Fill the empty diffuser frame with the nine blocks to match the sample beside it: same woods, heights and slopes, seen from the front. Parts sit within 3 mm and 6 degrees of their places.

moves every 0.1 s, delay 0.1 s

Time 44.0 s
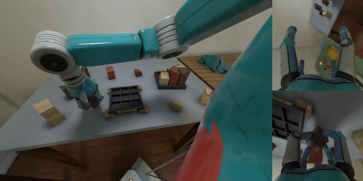C543 R456568310489596525404484521035t500475622i525500622m500524622r475500622e529518324 L396489186490552585592537488126t500573623i573500623m500427623r427500623e430522115 E454543

R549488504505486515500
R553492503506486509500
R554496503505487498500
R552500504504488489500e533481514
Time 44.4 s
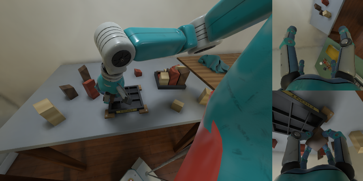C543 R478564312472592528404471500035t500475622i525500622m500524622r475500622e556515332 L396489186490552585592537488126t500573623i573500623m500427623r427500623e430522115 E454543

R545503504501490484500
R538504504499492482500
R530506503499494485500
R522508502499496489500
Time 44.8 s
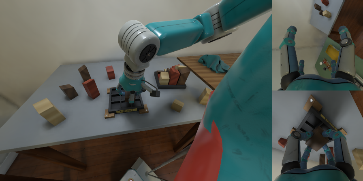C543 R494566313489596526401492488035t500475622i525500622m500524622r475500622e561509336 L396489186490552585592537488126t500573623i573500623m500427623r427500623e430522115 E454543

R513508501499498493500
R505507501499499497500
R501504500
hold
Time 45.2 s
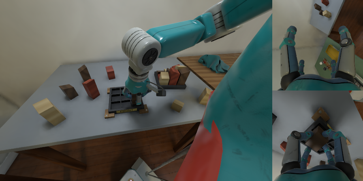C543 R499570314496597524401500485035t500475622i525500622m500524622r475500622e563509336 L396489186490552585592537488126t500573623i573500623m500427623r427500623e430522115 E454543

hold
hold
hold
R500500500
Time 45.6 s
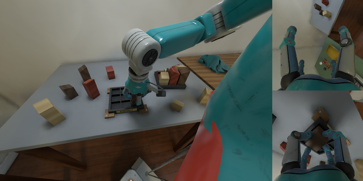C543 R498570314496597524401499485035t500475622i525500622m500524622r475500622e563509336 L396489186490552585592537488126t500573623i573500623m500427623r427500623e430522115 E454543

R500502500
R500504500499500500500
R500505501
R499504501499500500500
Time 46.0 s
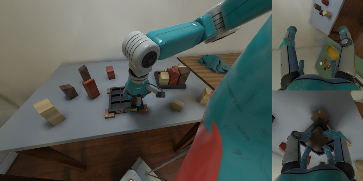C543 R498572314496597523401499485035t500475622i525500622m500524622r475500622e564509336 L396489186490552585592537488126t500573623i573500623m500427623r427500623e430522115 E454543

R499504500499500500500i464500476
R500504500499500500500
R500505500
R500505500
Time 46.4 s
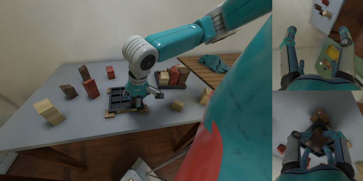C543 R498574314496597522401499485035t500475622i525500622m500524622r475500622e564510335 L396489186490552585592537488126t500573623i573500623m500427623r427500623e430522115 E454543

R500504500
R500497500
hold
hold
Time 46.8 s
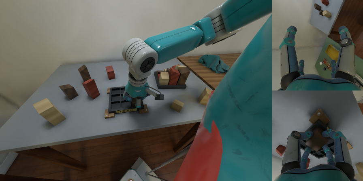C543 R498575314496597522401499485035t500475622i525500622m500524622r475500622e564510335 L396489186490552585592537488126t500573623i573500623m500427623r427500623e430522115 E454543

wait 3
R500498500
R500496500499501500500
R500495501
R500497500499501499500
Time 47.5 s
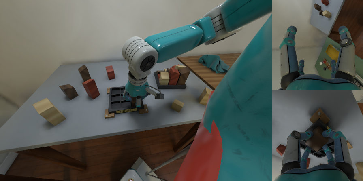C543 R498574315496598522401499486035t500475622i525500622m500524622r475500622e564510335 L396489186490552585592537488126t500573623i573500623m500427623r427500623e430522115 E454543

hold
R500501500
R501503500
R501504500
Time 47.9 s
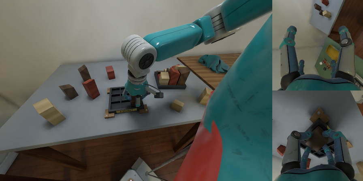C543 R498574315497598521401500486035t500475622i525500622m500524622r475500622e563510335 L396489186490552585592537488126t500573623i573500623m500427623r427500623e430522115 E454543

R500499500
hold
hold
hold
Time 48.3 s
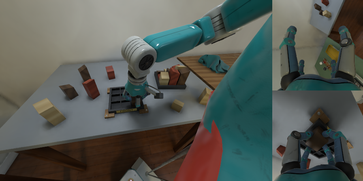C543 R498574315497598521401500486035t500475622i525500622m500524622r475500622e563510335 L396489186490552585592537488126t500573623i573500623m500427623r427500623e430522115 E454543

hold
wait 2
R501497500
R501495500
hold
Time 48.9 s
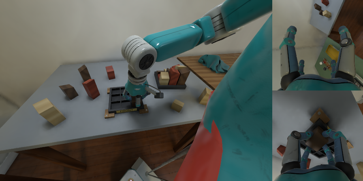C543 R498573315497598521401500486035t500475622i525500622m500524622r475500622e564510335 L396489186490552585592537488126t500573623i573500623m500427623r427500623e430522115 E454543

R500498499500499500500
R500501499
R500502500
R500503500
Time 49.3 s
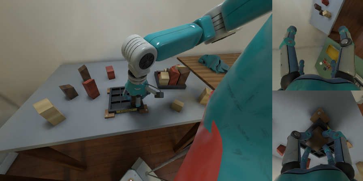C543 R498574315497598521401500485035t500475622i525500622m500524622r475500622e564510335 L396489186490552585592537488126t500573623i573500623m500427623r427500623e430522115 E454543

R500504500
R501505500
R500497500
R500494500
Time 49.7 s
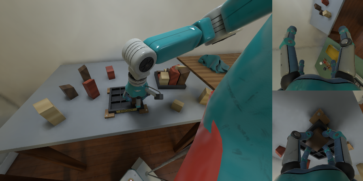C543 R498575315497598521401500485035t500475622i525500622m500524622r475500622e564510335 L396489186490552585592537488126t500573623i573500623m500427623r427500623e430522115 E454543

hold
hold
hold
hold
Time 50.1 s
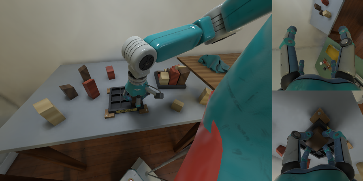C543 R498574315497598521401500485035t500475622i525500622m500524622r475500622e564510335 L396489186490552585592537488126t500573623i573500623m500427623r427500623e430522115 E454543

R500498500499500500500
R500496501497499499500
R500495501497499499500i463499475m501465478
R500497501
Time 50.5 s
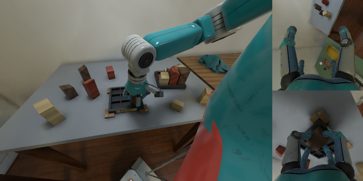C543 R498573315498598518401501485035t500475622i525500622m500524622r475500622e564509336 L396489186490552585592537488126t500573623i573500623m500427623r427500623e430522115 E454543

R501500500499500500500
R501502500
R500503500
R500503499m501465478r535499478
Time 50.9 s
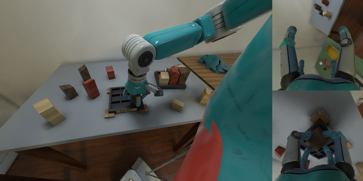C543 R498574315498599517401500485035t500475622i525500622m500524622r475500622e564509336 L396489186490552585592537488126t500573623i573500623m500427623r427500623e430522115 E454543

R500498500i463499475m501465478r535499478
Ri463499475m501465478r535499478
Ri463499475m501465478r535499478
Ri463499475m501465478r535499478
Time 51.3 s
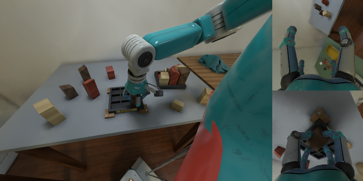C543 R498574315498599517401500485035t500475622i525500622m500524622r475500622e564509336 L396489186490552585592537488126t500573623i573500623m500427623r427500623e430522115 E454543

Ri463499475m501465478r535499478
Ri463499475m501465478r535499478
R501498500i463499475m501465478r535499478
R501496500i463499475m501465478r535499478
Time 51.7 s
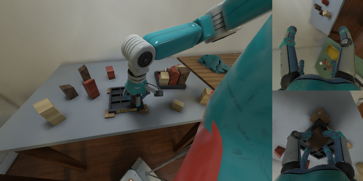C543 R498574315498599517401500485035t500475622i525500622m500524622r475500622e564509336 L396489186490552585592537488126t500573623i573500623m500427623r427500623e430522115 E454543

R501494499500499499500i463499475m501465478r535499478
Ri463499475m501465478r535499478
Ri463499475m501465478r535499478
Ri463499475m501465478r535499478
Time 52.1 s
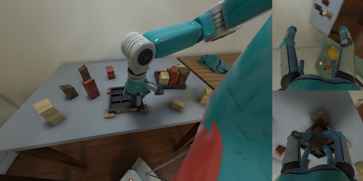C543 R498573315499599517401501484035t500475622i525500622m500524622r475500622e564508336 L396489186490552585592537488126t500573623i573500623m500427623r427500623e430522115 E454543

Ri463499475m501465478r535499478
Ri463499475m501465478r535499478
Ri463499475m501465478r535499478
Ri463499475m501465478r535499478
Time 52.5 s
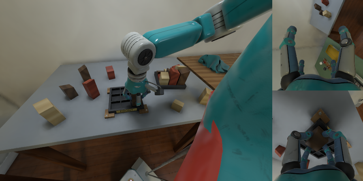C543 R498573315499599517401501484035t500475622i525500622m500524622r475500622e564508336 L396489186490552585592537488126t500573623i573500623m500427623r427500623e430522115 E454543

Ri463499475m501465478r535499478
Ri463499475m501465478r535499478
Ri463499475m502465478r535499478
R500499500i463499475m502465478r535499478
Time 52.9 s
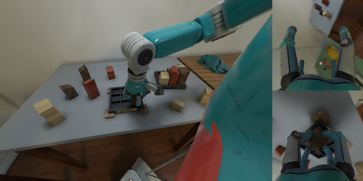C543 R498573315499599517401501484035t500475622i525500622m500524622r475500622e564509336 L396489186490552585592537488126t500573623i573500623m500427623r427500623e430522115 E454543

R500500500501500501500i463499475m502465478r535499478
R499501501i463499475m502465478r535499478
R500501500500500501500i463499475m502465478r535499478
R500500500i463499475m502465478r535499478
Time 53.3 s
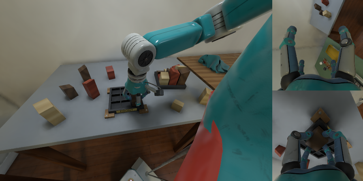C543 R498574315497598518401500484035t500475622i525500622m500524622r475500622e564509336 L396489186490552585592537488126t500573623i573500623m500427623r427500623e430522115 E454543

R500501500i463499475m502465478r535499478
R500502500i463499475m502465478r535499478
R500503500i463499475m502465478r535499478
R500498500i463499475m502465478r535499478
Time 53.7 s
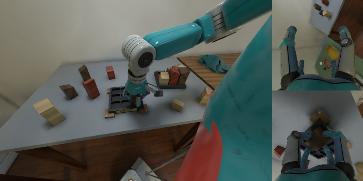C543 R498574315497598517401500484035t500475622i525500622m500524622r475500622e564509336 L396489186490552585592537488126t500573623i573500623m500427623r427500623e430522115 E454543

Ri463499475m502465478r535499478
Ri463499475m502465478r535499478
Ri463499475m502465478r535499478
Ri463499475m502465478r535499478
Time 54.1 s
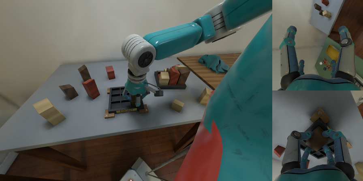C543 R498574315497598517401500484035t500475622i525500622m500524622r475500622e564509336 L396489186490552585592537488126t500573623i573500623m500427623r427500623e430522115 E454543

Ri463499475m502465478r535499478
R501498500i463499475m502465478r535499478
R501496500i463499475m502465478r535499478
R501495500i463499475m502465478r535499478
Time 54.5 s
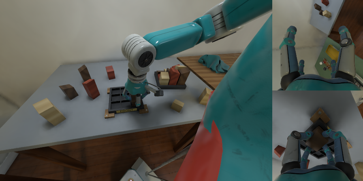C543 R498574315497598517401500484035t500475622i525500622m500524622r475500622e564509336 L396489186490552585592537488126t500573623i573500623m500427623r427500623e430522115 E454543

Ri463499475m502465478r535499478
R501498500i463499474m502465478r535499478
Ri463499474m502465478r535499478
Ri463499474m502465478r535499478
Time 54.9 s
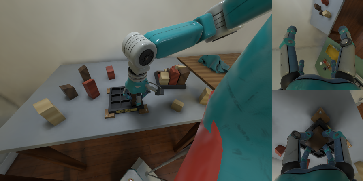C543 R498573315497598518401500484035t500475622i525500622m500524622r475500622e564508336 L396489186490552585592537488126t500573623i573500623m500427623r427500623e430522115 E454543

Ri463499475m502465478r535499478
Ri463499475m502465478r535499478
Ri463499475m502465478r535499478
Ri463499475m502465478r535499478
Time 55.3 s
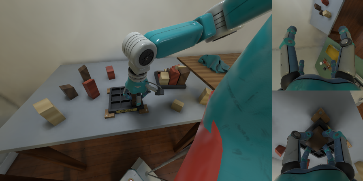C543 R498573315497598518401500484035t500475622i525500622m500524622r475500622e564508336 L396489186490552585592537488126t500573623i573500623m500427623r427500623e430522115 E454543

Ri463499474m502465478r535499478
Ri463499474m502465478r535499478
R500499500499500500500i463499474m502465478r535499478
R500501500i463499475m502465478r535499478
